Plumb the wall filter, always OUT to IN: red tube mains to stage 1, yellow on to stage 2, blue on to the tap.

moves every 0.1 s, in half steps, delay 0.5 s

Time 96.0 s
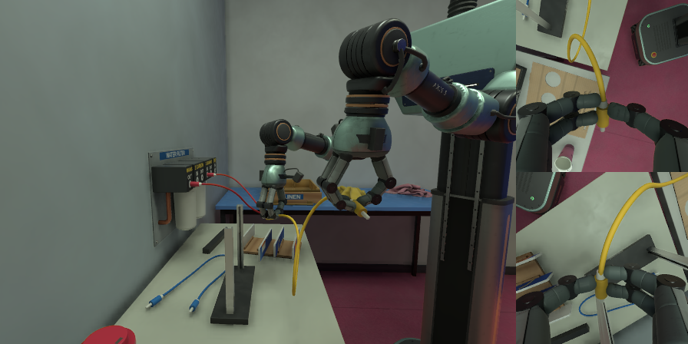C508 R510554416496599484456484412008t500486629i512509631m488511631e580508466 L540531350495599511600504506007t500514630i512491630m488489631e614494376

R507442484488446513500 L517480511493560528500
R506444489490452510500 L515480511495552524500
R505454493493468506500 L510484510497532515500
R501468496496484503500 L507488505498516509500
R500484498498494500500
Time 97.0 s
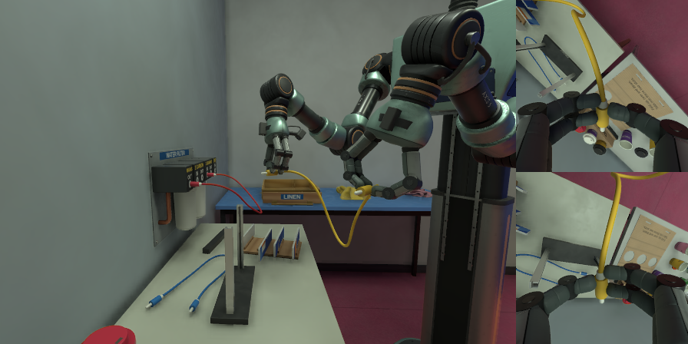C508 R511524408497594467534470411008t500486629i512509631m488511631e575504464 L545525351468593516555532423007t500514630i512491630m488489631e627506377

B504495489
B509489475
B514482461
L492500510 B518476450
B522471440
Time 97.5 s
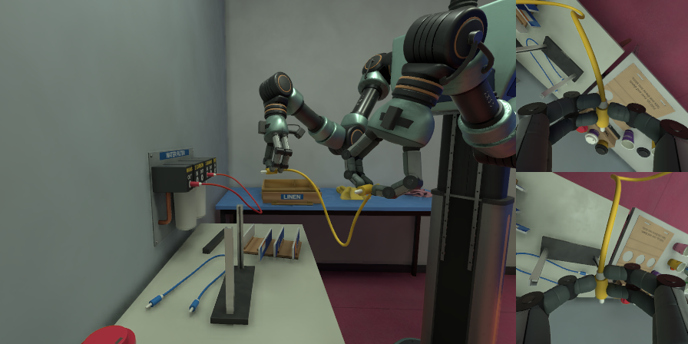C508 R511524408497594467533470411008t500486629i512509631m488511631e574504464 L545525352468593517555533423007t500514630i512491630m488489631e626506377

B524468432
B525466428
B525465425
B525466427
B524467428
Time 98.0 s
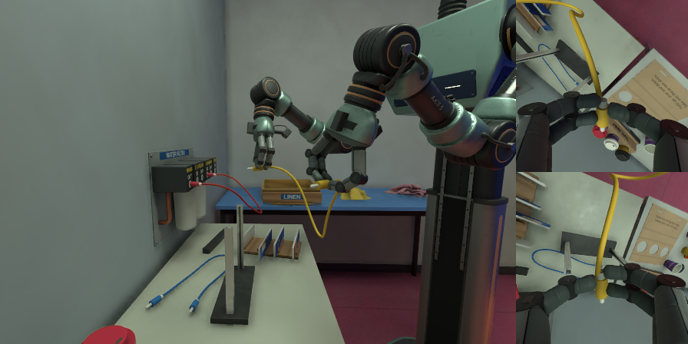C508 R494525437492594468519470407008t500486629i512509631m488511631e565504482 L519525375471593522543533416007t500514630i512491630m488489631e603505388

B522469435
B519473444
B516479454
B511486467
B507492481
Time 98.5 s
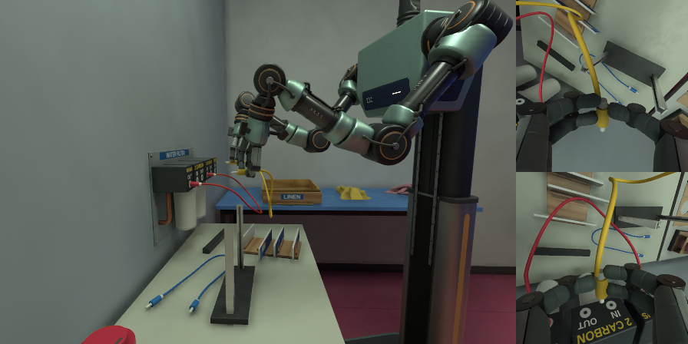C508 R476524493484594471493469405008t500486629i512509631m488511631e557504517 L484525427478593528519533407007t500514630i512491630m488489631e568506416

hold
hold
hold
hold
hold
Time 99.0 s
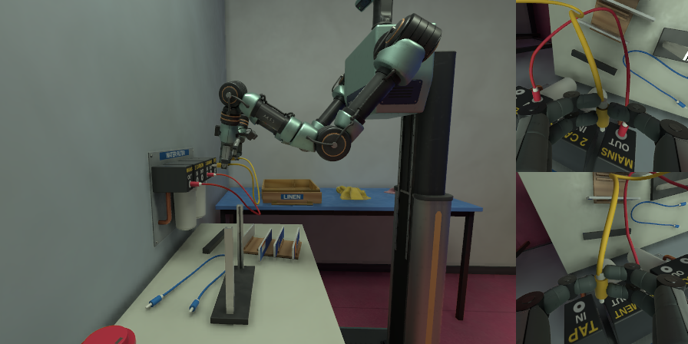C508 R473525526479594473479469407008t500486629i512509631m488511631e557505537 L471525460482593531505532405007t500514630i512491630m488489631e553506436

hold
hold
hold
hold
hold
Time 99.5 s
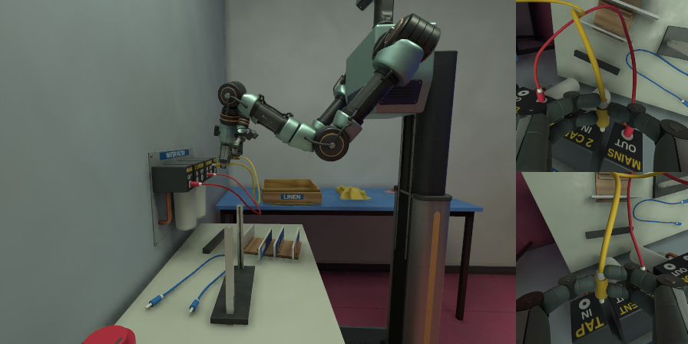C508 R473524525479594474479470407008t500486629i512509631m488511631e557504537 L471525459482593532504533406007t500514630i512491630m488489631e553506435

R498506492500496500500 L499502504500502500500
R491518486500492500500 L492510512502504500500
R481530475502486502500 L476522521502510502500
R473538467504482501500 L465532528500514502500
R472544461507480503500 L469542527500516502500
